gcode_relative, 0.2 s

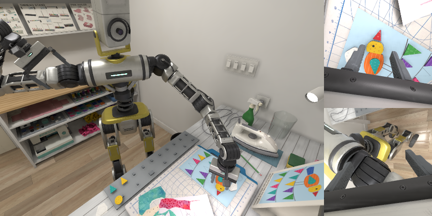R 127 -242 1264, -8 55 -83, 48 -71 -52, 110. L 517 351 814, 0 0 -100, -75 -67 0, 54. Base. Camera 832 -7 1489, -81 24 -54, 29 96 -2

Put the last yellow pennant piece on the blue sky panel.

T2 G91 G1 X-18.1 Y-44.2 Z5.9 A0.1 B0.4 C-2.0 S53.5
